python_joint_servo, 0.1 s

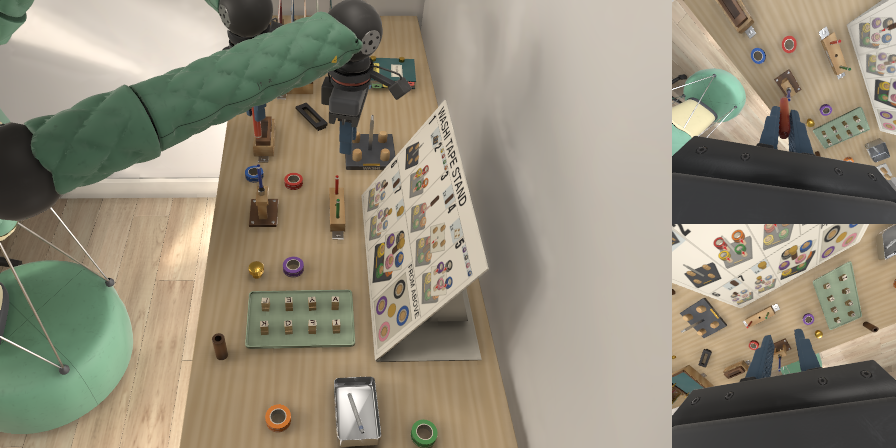R joints -48 141 54 76 121 -92 -130, 878 -366 293, 0 0 -100, -38 -92 0, 30. L joints 131 2 -114 81 -46 79 101, 729 -213 258, 0 0 -100, 58 -82 0, 13. Torso joints 443. Camera 698 -1175 973, 13 67 -73, 98 -18 2
right.servo_j([-0.831, 2.455, 0.946, 1.331, 2.119, -1.605, -2.274])
right.gripper.move(0.030)
left.servo_j([2.291, 0.042, -1.992, 1.420, -0.794, 1.386, 1.758])
left.gripper.move(0.013)
torso.move(0.443)

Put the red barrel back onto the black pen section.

right.servo_j([-0.830, 2.455, 0.946, 1.332, 2.118, -1.603, -2.272])
left.servo_j([2.265, 0.016, -1.967, 1.401, -0.816, 1.394, 1.664])
left.gripper.move(0.000)
